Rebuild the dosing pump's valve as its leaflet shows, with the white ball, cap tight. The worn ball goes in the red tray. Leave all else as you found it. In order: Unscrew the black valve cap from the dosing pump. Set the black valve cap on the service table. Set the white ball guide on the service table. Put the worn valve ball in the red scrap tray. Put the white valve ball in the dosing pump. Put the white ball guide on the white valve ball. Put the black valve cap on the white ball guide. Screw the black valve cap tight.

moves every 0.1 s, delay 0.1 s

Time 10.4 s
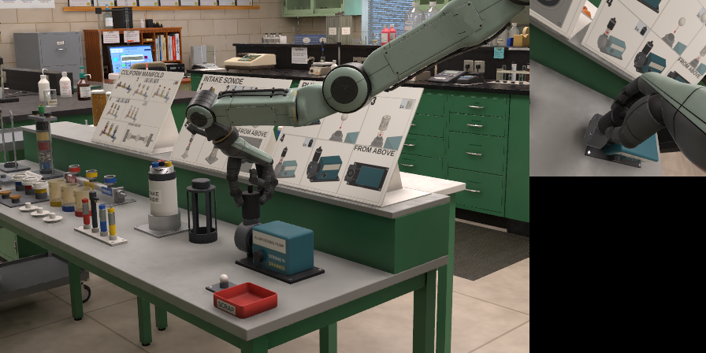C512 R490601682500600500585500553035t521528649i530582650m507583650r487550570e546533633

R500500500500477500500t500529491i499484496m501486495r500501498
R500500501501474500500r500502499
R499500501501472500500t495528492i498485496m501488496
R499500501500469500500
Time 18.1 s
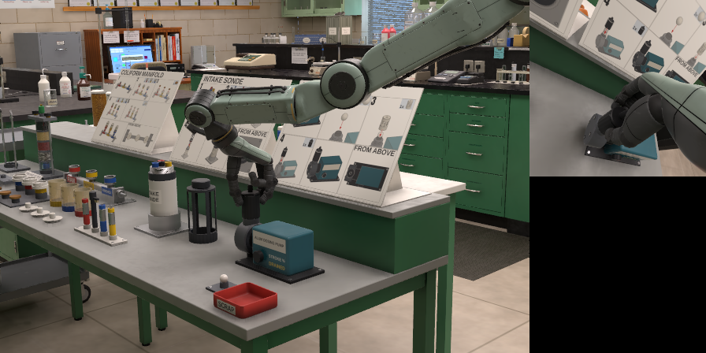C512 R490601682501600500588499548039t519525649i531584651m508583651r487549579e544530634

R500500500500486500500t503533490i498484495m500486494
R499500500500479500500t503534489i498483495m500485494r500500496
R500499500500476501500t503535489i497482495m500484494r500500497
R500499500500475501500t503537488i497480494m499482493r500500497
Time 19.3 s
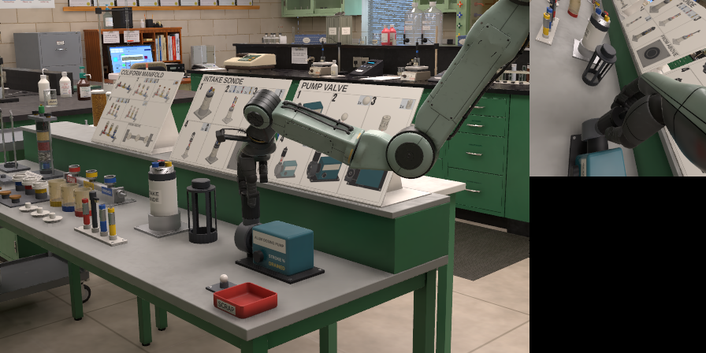C512 R490601682501600500470500595036t521528649i532582650m508582650r487551568e580566623

R500499500500465501500
R500499501499466500500
R500499501499466500500
R500499500499466501500
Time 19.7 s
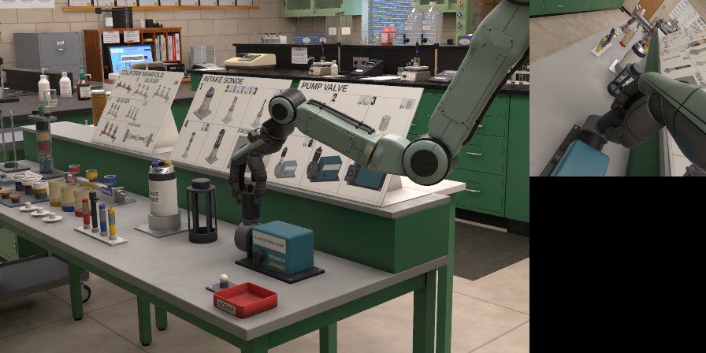C512 R490601682501600500425501567036t521528649i531582650m507582650r487551568e587569626

R500499500499467501500
R500499501499468500500
R500499501499467500500
R500499500499466500500
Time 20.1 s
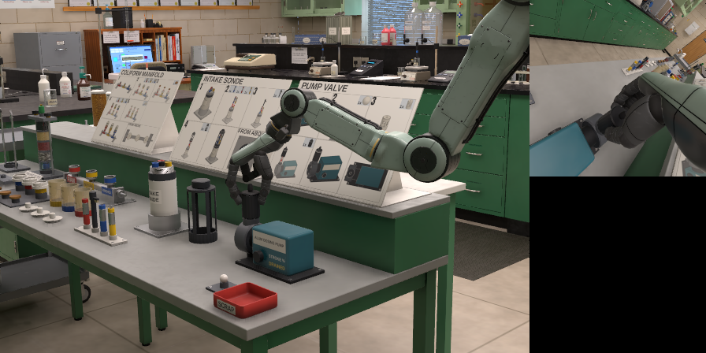C512 R490601682501600501402500522036t521528649i531583650m507582650r487551568e588568632

R500499500499466500500t499529492
R500499501499465500500
R500499501499463500500
R500499501499462499500
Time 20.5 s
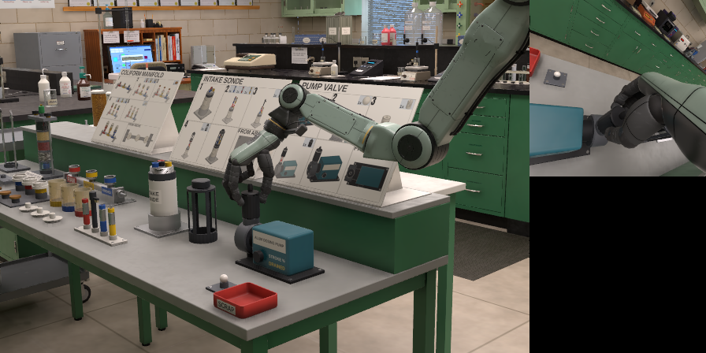C512 R490601682500600501405500468036t521528649i531582650m507582650r487551568e582561642

R500499501498463499500
R500499501498465499500
R500499500499467499500
R500499500499471499500
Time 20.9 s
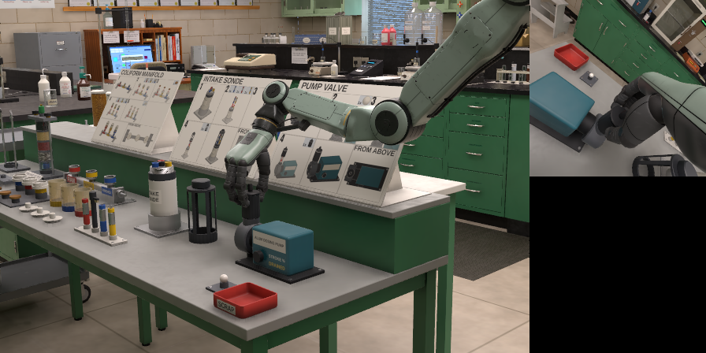C512 R490601682500600501436500424035t521528649i531583650m507582650r487551568e571548652

R499499500499475499500
R499499500500476499500
R500499500500479499500t499516496i499491498m500493498
R500499501499485499500t500501500i500499500m500499500
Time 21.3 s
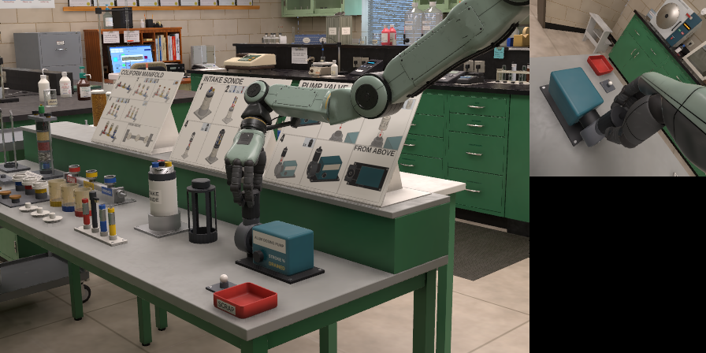C512 R490601682500600500467500406036t521528649i532583650m507582650r487551568e561535658

R500499500499491499500t500499500i500501500m500501500
R500499500
R500499500500499499500t499499500i499500500m500501500
Ri499500500
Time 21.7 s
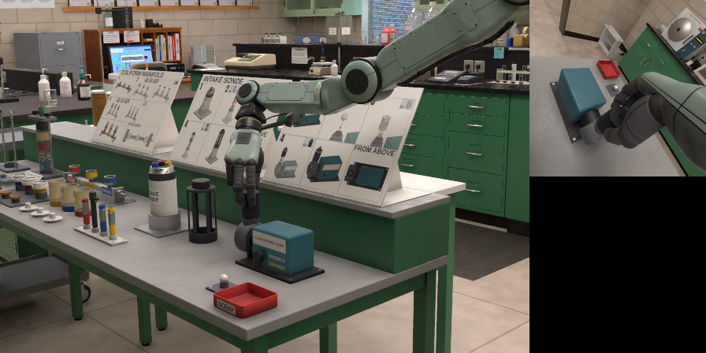C512 R490601682500600500475500403040t521526649i532585650m507584650r487551568e558529660

Rt499496500i500503500m500504500
Rt499495499i499506499m500507499r500498505
Rt499497499m501505499r500497508
Rt499499500i499502500m501502500r500497508
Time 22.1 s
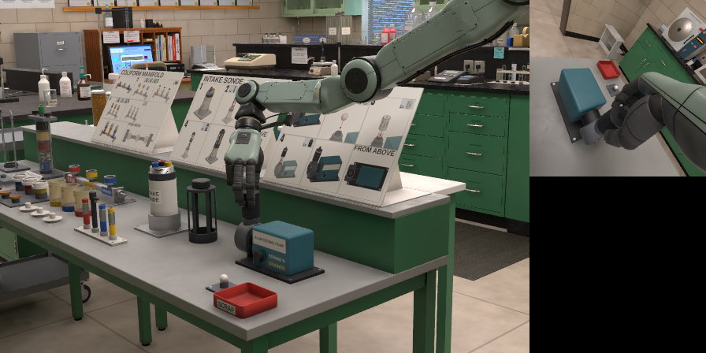C512 R490601682500600500475500403049t520522648i531590650m507590650r487549572e558529660

R501500499500502500500r500499507
R501500499500507500500
R501501500500513500500i500499500
R500500501500520500500r500500501
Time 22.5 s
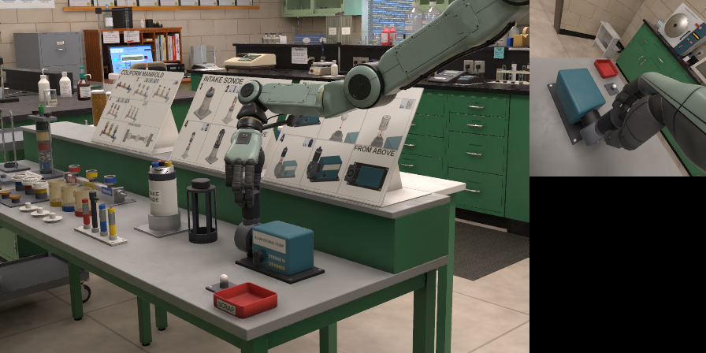C512 R490601682500600500464500407049t520522649i530590650m508590650r487548579e562535658

R500500500500524500500r500500501
R501500500500525500500
R501500500500528500500
R500501500500532501500
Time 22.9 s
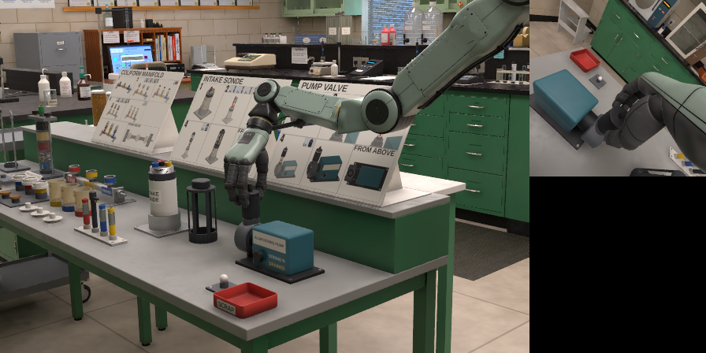C512 R490600682501600500431501428049t520522649i530590650m508590650r487548580e572549652

R500501499500535501500
R500500499500537500500
R500500500501537500500
R500501500501537500500
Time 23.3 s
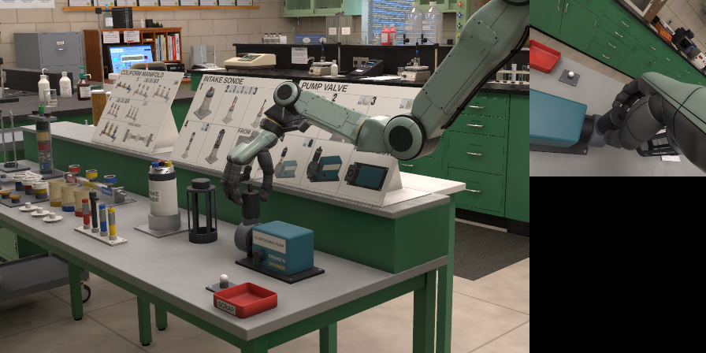C512 R490600682501600500403501476049t520522649i531590650m508590650r487548580e582562641

R500501500501536500500
R500500499501534500500
R500500499501533500500
R499501500501533500500
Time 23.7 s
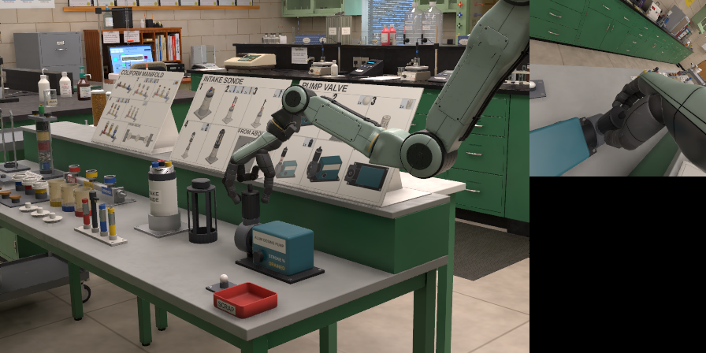C512 R490600682500600499404500529049t520522649i531590650m508590650r487548580e588568631

R499501500501533500500
R499501500501533500500
R499500500501533499500
R500500500501533499500
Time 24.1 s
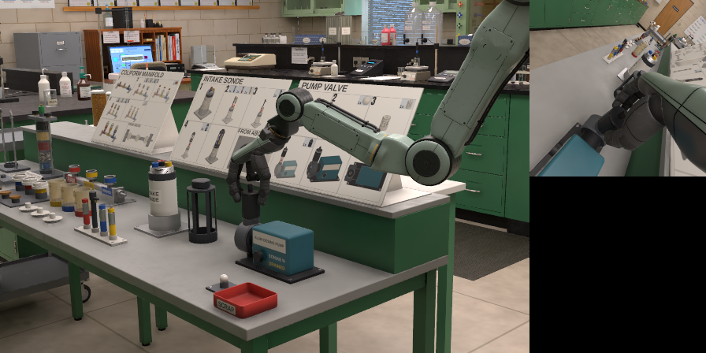C512 R490601682500600499431500573049t520522649i531590650m508590650r487548580e587569625

R500501500501534499500
R499501500500535499500
R499500499500536499500
R499500500501537498500
